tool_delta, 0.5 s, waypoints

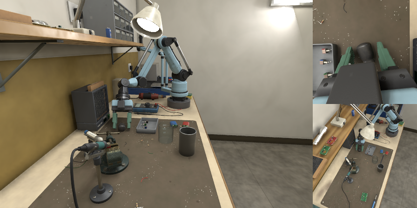R -164 345 702, 1 84 -55, -100 0 -2, 56. Camera 367, 0 32 95, 100 0 0

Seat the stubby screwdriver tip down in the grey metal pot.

R515498506502430491500
